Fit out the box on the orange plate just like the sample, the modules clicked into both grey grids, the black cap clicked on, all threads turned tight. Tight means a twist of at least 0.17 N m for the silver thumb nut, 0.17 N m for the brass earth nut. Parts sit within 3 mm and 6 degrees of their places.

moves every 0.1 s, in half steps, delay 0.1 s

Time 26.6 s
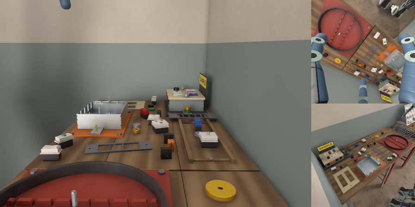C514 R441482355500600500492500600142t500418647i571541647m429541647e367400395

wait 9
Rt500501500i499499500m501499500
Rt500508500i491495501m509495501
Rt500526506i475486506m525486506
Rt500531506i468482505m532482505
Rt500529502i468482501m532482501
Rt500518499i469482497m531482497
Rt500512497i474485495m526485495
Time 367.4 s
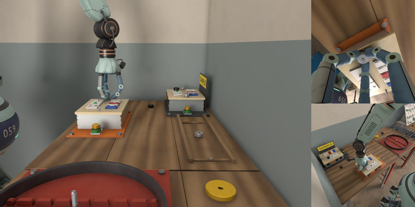C514 R455550475500600500549500413017t500484646i515503644m488513645e415417446

hold
Rt501529482i463494474m525467471
hold
Rt501529481i463495474m525466470
Rt501523487i470493480m523472477
R498496499t500508496i489498495m509491495
R498492499t500499500i501501500m499500500
R498484499t500497500i502502500m497501500
R499478497t500496500i503503500m496501500
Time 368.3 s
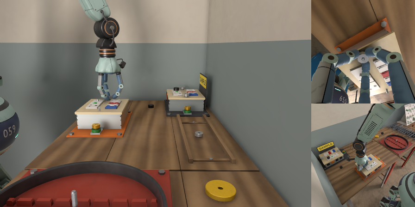C514 R455549475500600500549500413022t500482646i518504645m486515646e414416445

hold
R500496500t500497500i503504500m497500500
Rt500497500i502504501m496498500
Ri501504502m496498501
R500502500500494500500t500498501i501503501m497498501
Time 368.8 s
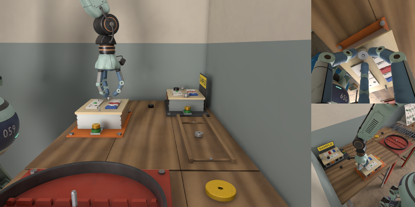C514 R455547475500600500549500413030t500477646i520510646m481513646e413415444

R500504500500470500500
R501504503500444500500i500502500m499499500
R501504503500432500500
R500506500500436500500
R500510500500460500500
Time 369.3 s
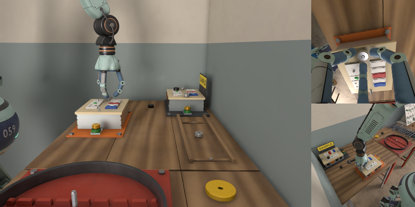C514 R455548475500600500582500443032t500476647i520512646m479512646e413415445

R500514500500486500500
R500510500
hold
hold
Rt500506500i496497500m504498500
hold
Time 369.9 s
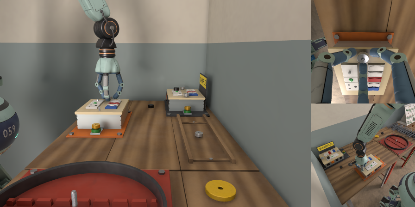C514 R455550475500600500586500449030t500477647i520512646m480512646e415416446

Rt500506500m504498500
Rt500504500i496498500m504497500
Rt500501499i498499500m500499500
Rt500511495i488493494m512493494
Rt500520489i477487485m524486485
Rt500522488i475486482m526485482
R500500500500506500500i476486483m526485482
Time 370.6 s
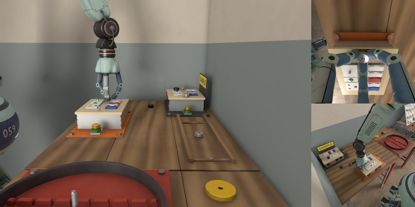C514 R455550475500600500586500449018t500484646i514509646m484509646e415416446

R500498500500512500500t500521488
R500498500500514500500
R502498501500512500500
R502498501500512500500
R502498501501514498500
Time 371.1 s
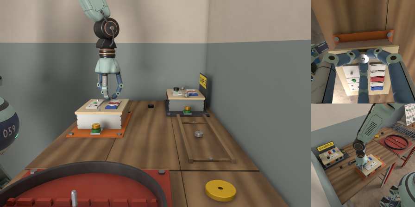C514 R455550475500600500580500439018t500484646i515507645m485510646e415417446

R502498501501514498500t500524486i472486480m527481479
R502498501500514500500t500526484i468485476m530479476
R502498501500514500500t500529481i465484472m532477472
R502498501500514500500m531477472
R502498501500514500500m530476472
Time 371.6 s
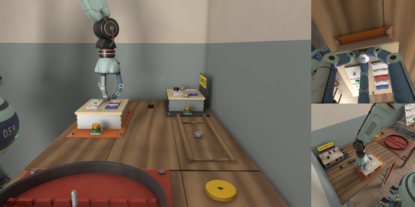C514 R455550475500600500571500430017t500484646i516506645m487511645e415416446

R502498501500514500500i464485472
R502498501500514500500
R502498501500516500500i463487472m529474473
R502498501500516500500
R502498501500514500500m528472472
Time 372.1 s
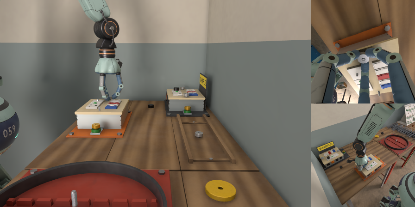C514 R455550475500600500561501421017t500484646i515504645m487513646e415417446

R500498500500514500500t500524486i470493480m523474478
R498498499501514498500t500523487i470494481m523473479
R498498499501514498500t500526484i467493477m526471474
R498498499500514500500t500528482i464491474m529469470
R498498499500514500500
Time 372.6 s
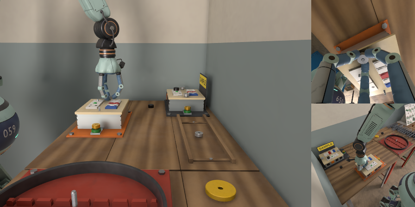C514 R455550475500600501551501414017t500484646i514504645m487514646e415416446

R498498499500514500500i464493474m527468470
R498498499500514500500m527467470
R498498499500516500500
R498498499500516500500t501528482i464495475m526466470
R498498499500514500500t501528482i464497476m526465470
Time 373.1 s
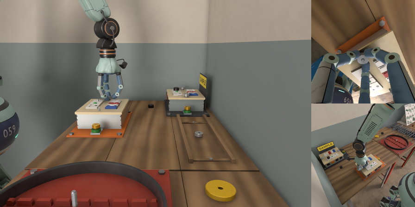C514 R455550475500600501540501408017t500484645i514502644m488514645e415417446

R497498498500510500500
Rt501528481i464498476m525463469
hold
Rt501528481i464500476m524462468
Rt501528481
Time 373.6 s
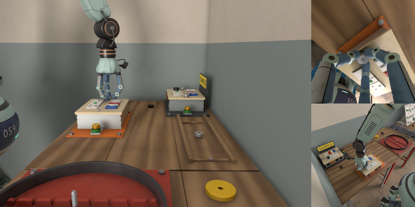C514 R455550475500600501537501407017t500485645i514503644m487514645e415416446

Rt501528481i463501476m524461468
Rt501522487i470499482m522468475
R497496498t500508496i490498496m510489494
R497492498t500499500i501500500m499500500
R498486499t500497500i502502500m497501500
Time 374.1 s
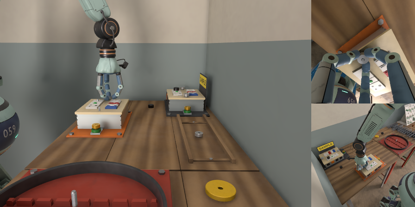C514 R455550475500600501537501407020t500483646i516502645m488516646e414416446

R498480499t500496500i502503499m495501500
R498484499
Rt500497500i503504500m497499500
Rt500497501i503505502m497498501
Ri503506502m497497501
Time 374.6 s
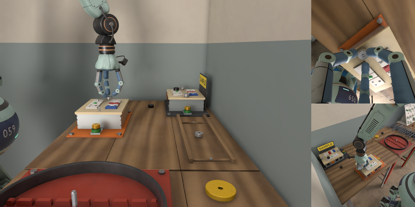C514 R455547475500600501536501407028t500478646i519507645m482515646e413415444

R504498497500498500500t500497501m496498501
R522486485500486500500i502503500
R543476469500472500500t500498500i501502500
R564478451500458500500
R579488441500450500500
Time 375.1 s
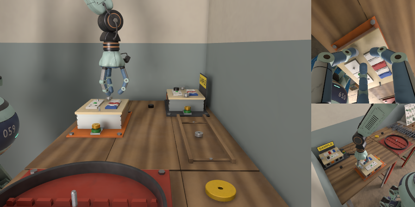C514 R463543469500600501554501416034t500475647i521512646m479513647e414415441

R586496436500448500500
R586498436498446499500
R587500435498446499500
R586500436500446500500
R586500436500446500500
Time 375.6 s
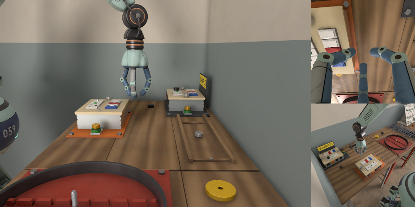C514 R487542451499600501588501452034t500475647i521512646m479513647e425422434

R585500435498446499500
R586502434499446497500
R586502436499446497500
R586504436498446499500
R587508435500446500500
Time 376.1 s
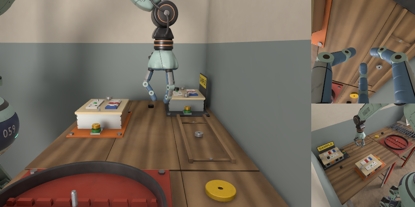C514 R510543433499600500600501500034t500475647i521512646m479513647e438434427

R586516436501446498500
R583526439499448497500
R571540448499450497500
R556554458499454497500
R535562474499464497500
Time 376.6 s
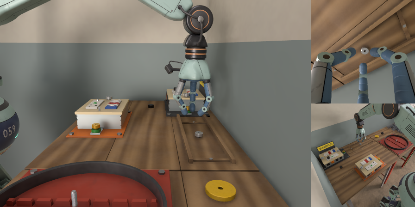C514 R531551418499600500589500546034t500475647i521512646m479513647e451455419

R516558488500474500500
R505536498500486500500
hold
hold
hold
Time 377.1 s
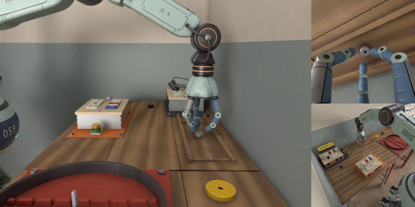C514 R533559417499600500583500556034t500475647i521512646m479513647e453462419

R502508505
R502518508
R501522507
R501520503
R500520500
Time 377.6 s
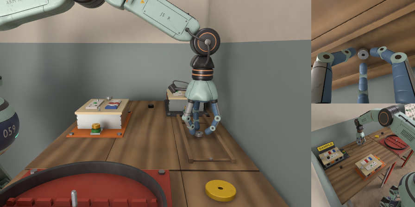C514 R533563418500600500583500556034t500475647i521512646m479513647e454465419

R500518500
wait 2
Rm499500500
hold
Rt500506500i496498500m505497500
Rt500512500i490495500m510494500
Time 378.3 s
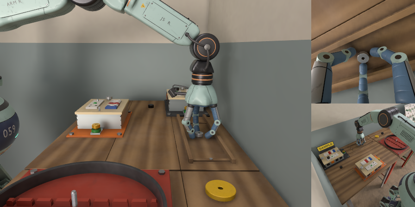C514 R533566418500600500583500556033t500476647i521512646m479513647e454466419

Rt500511500i490495500m510494500
Rt500504498i495497498m505497498
Rt500507495i490493493m511494493
Rt500513492i483489488m517490488
R500502500
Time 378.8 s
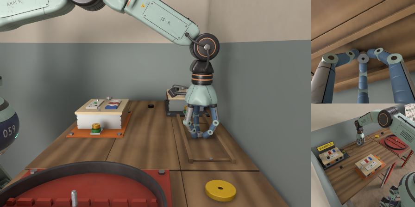C514 R533566418500600500583500556019t500483646i515509646m485509646e454466419

Ri484491491m516491491
hold
hold
R497474501500488500500
R490446501500472500500
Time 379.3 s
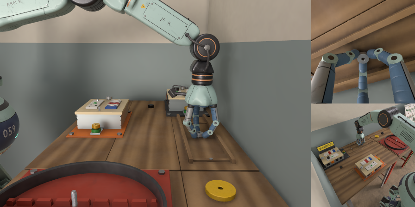C514 R533564418499600500581500559019t500483646i515509645m485508645e454465419

R471430507500452500500
R447432512500434500500
R428442517500426500500
R416456519500426500500
R409468520500424500500
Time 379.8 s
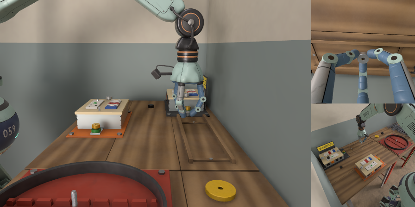C514 R518548421501600500535500594019t500483646i515509645m485508645e443441421

R408476521501424503500
R408482521501426503500
R408486521499426502500
R406488520499424502500
R406492520501424503500
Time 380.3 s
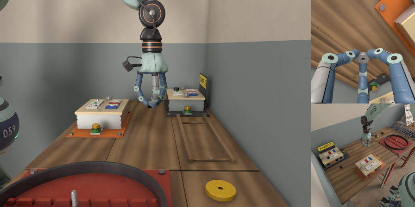C514 R493543427501600500465501594019t500483646i515509645m485508645e428422424

R406494520501426503500
R406496520502426501500
R406498520502426501500
R406498520499426502500i485490491m516492491
R413498520499430502500
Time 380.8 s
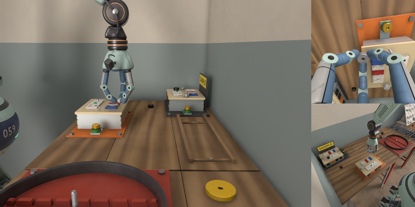C514 R467543433501600500413500550019t500483646i515509645m485508645e413412426

R426500518501440503500
R447510512502458501500
R469516506500474500500
R487512502
hold
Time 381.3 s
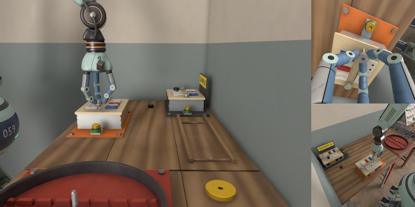C514 R454545435500600500401500517019t500483646i515508645m485509645e408409427

R500500500502500501500
R500500500
hold
hold
R501504498
R503508495
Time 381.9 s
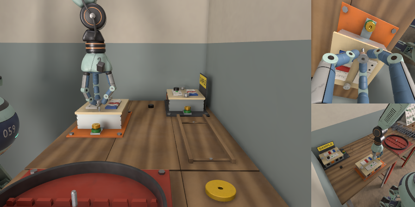C514 R454545435500600501401500516019t500483646i515508645m485509645e409409427

hold
R501502498
hold
hold
R500502500497500501500
hold
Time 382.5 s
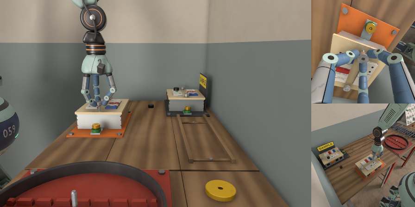C514 R455546435500600501401500517019t500483646i515508645m485509645e410410427

R500504500
R500508500
R500508500
R499508502
R499510502
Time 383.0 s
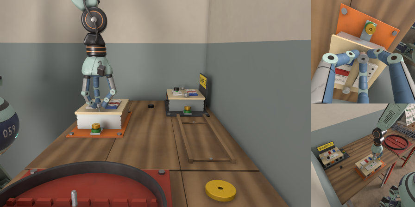C514 R455548435500600500401500517019t500483646i515508645m485509645e412411427

R500510500
R500506500
hold
hold
hold
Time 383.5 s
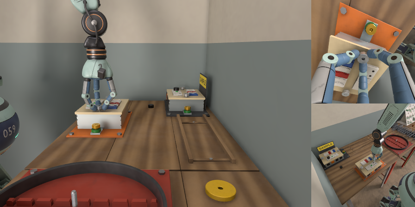C514 R455550435500600500401500517019t500483646i515508645m485509645e413411427

R498500499500522500500t500518490i479487486m521488487
R498500499502548501500t500519489i478486485m522487486
R498500499502576501500
R498500499500600500500
R497498501500610500500
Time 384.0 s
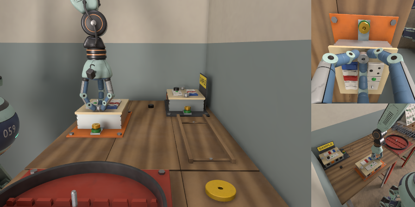C514 R455550435500600501424499565018t500483645i515508645m485509645e413411427

R497498501500610500500
R498500499499612502500
R500500500499612502500
R500498500500612500500
R498498499500614500500
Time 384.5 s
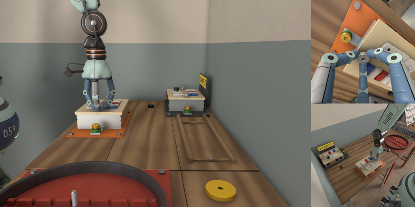C514 R455550435500600501518499598018t500483645i515508645m485509645e413411427

R500500500500612500500
R499500502499612502500
R500498500499612502500
R500498500500614500500
R500500500500614500500
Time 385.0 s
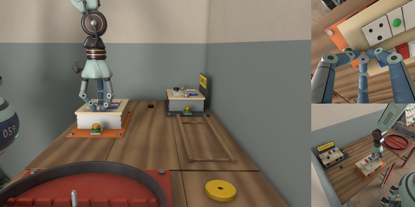C514 R455550435500600500594500534018t500483645i515508645m485509645e413411427

R500500500500612500500t500518490i477487485m522486486
R500498500500612500500
R500498500500612500500
R498500499500612500500
R498500499500614500500
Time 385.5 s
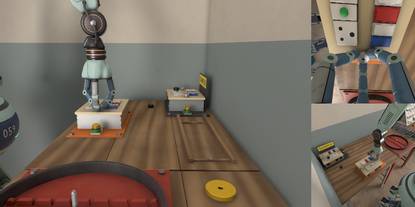C514 R455550435500600501577500436018t500483645i515508645m485509645e413411427

R500498500500612500500
R500498500499612502500
R498500499499612502500
R498500499500612500500
R498498499500612500500
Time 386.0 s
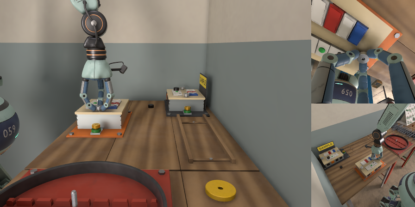C514 R455550435500600501482500402018t500483645i515508645m485508645e413411427

R498498499500612500500
R498500499500612500500
R498500499500604500500
R500498500499566502500
hold
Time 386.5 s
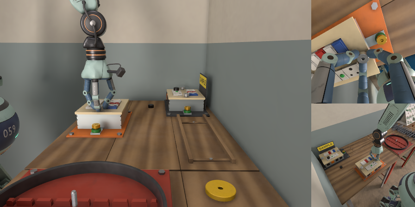C514 R455550435500600501412500453018t500483645i515508645m485508645e413411427

R498500499500504500500
hold
hold
R500494500t500514493i482490489m517490490
R500490500500496500500t500505498i494497497m506496497
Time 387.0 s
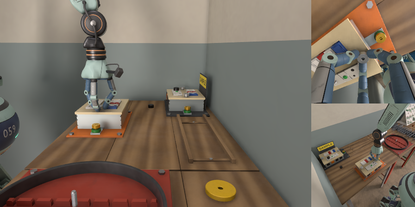C514 R455550435500600501411500455018t500483645i515508645m485508646e413411427

R498490499500492500500t500499500i501500500m499500500
R498488499500486500500t500497500i503501500m498502500
R500490500500470500500i503501500m498502500
R500494500500452500500
R500498500500424500500t500499500i502501500m498501500
